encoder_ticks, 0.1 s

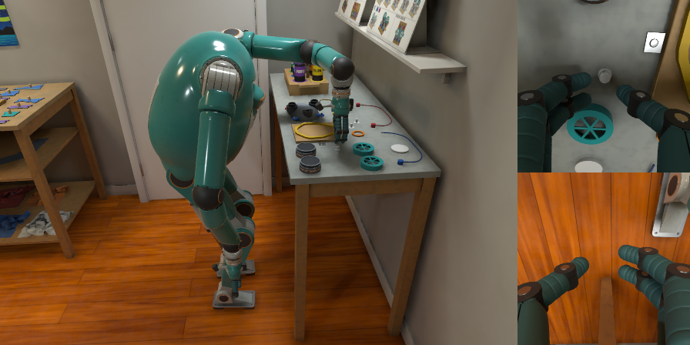R joints 8 35 -61 64 4 -28 -25, 42 -310 314, -1 -1 -100, -1 100 -1, 30, tips 0 -24 145, 12 23 147, -12 23 147. L joints 111 10 -70 73 84 -93 -4, 435 -165 875, 1 -1 -100, 0 100 -1, 25, tips 0 22 145, 12 -20 147, -12 -20 147. Torso joints 413. Base. Camera 140 -1322 1435, 1 86 -51, 100 -4 -4
2136,2448,1350,2778,2096,1733,1763,30,0,-24,145,12,23,147,-12,23,147,3311,2157,1253,2878,3001,993,2002,25,0,22,145,12,-20,147,-12,-20,147,413,0,0,2048

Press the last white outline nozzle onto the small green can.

2135,2448,1350,2778,2096,1734,1763,29,0,-24,146,12,23,147,-12,23,147,3289,2154,1239,2880,2984,1009,2002,25,0,22,145,12,-20,147,-12,-19,146,413,0,0,2048
